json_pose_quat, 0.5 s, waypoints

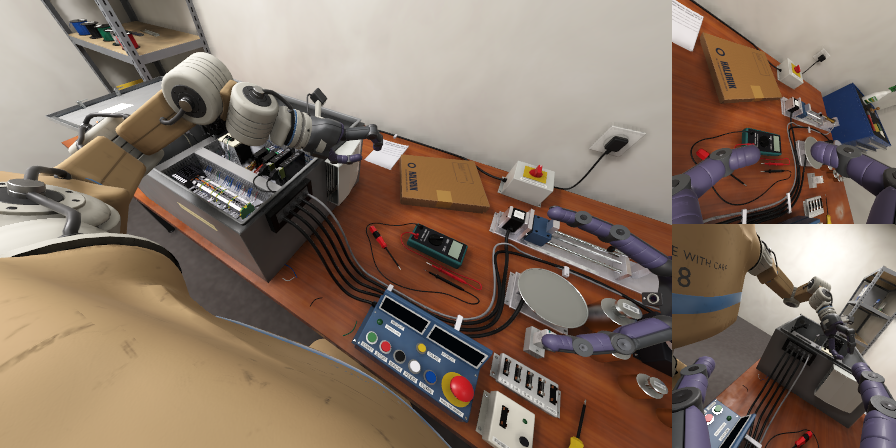R 318 -110 1103, -26 96 -10, 87 28 41, 126, tips 0 -74 146, 0 74 147. L 460 204 1061, 68 -56 -47, -5 -68 73, 42, tips 0 31 132, 0 -28 131. Camera 85 42 1341, 51 34 -79, 55 -84 0
{"right": {"position": [0.318, -0.110, 1.103], "rotation": [0.435, -0.317, -0.671, -0.511], "gripper": 0.126, "thumb": [0.000, -0.074, 0.146], "index": [0.000, 0.074, 0.147]}, "left": {"position": [0.460, 0.204, 1.061], "rotation": [0.380, 0.848, 0.124, 0.347], "gripper": 0.042, "thumb": [0.000, 0.031, 0.132], "index": [0.000, -0.028, 0.131]}}

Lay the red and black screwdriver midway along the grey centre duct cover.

{"right": {"position": [0.318, -0.112, 1.103], "rotation": [0.435, -0.317, -0.670, -0.511]}, "left": {"position": [0.504, 0.145, 0.975], "rotation": [0.176, 0.908, 0.295, 0.240], "gripper": 0.040, "thumb": [0.000, 0.027, 0.130], "index": [0.000, -0.026, 0.131]}}
